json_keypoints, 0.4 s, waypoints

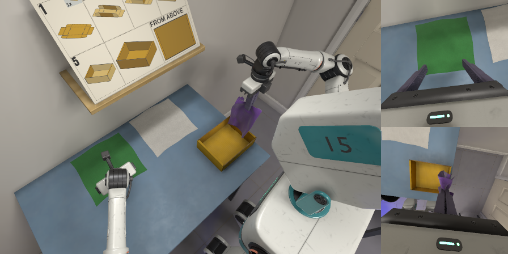R 393 -260 242, 0 -1 -100, -10 -100 1, 2. L 617 282 76, 47 -5 -88, -11 -99 0, 115. Base. Camera 183 332 969, 36 -41 -84, -73 -69 2
{"right": {"points": [393.5, -259.5, 362.1, 394.3, -249.3, 242.0, 392.2, -271.6, 242.2]}, "left": {"points": [560.2, 288.0, 181.8, 609.3, 214.9, 76.1, 623.9, 348.8, 76.1]}, "base": [0.0, 0.0, 0.000]}

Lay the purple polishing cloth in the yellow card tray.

{"right": {"points": [384.0, -260.2, 319.1, 384.8, -250.2, 199.1, 382.9, -270.1, 199.1]}, "base": [-0.2, 0.0, 0.000]}
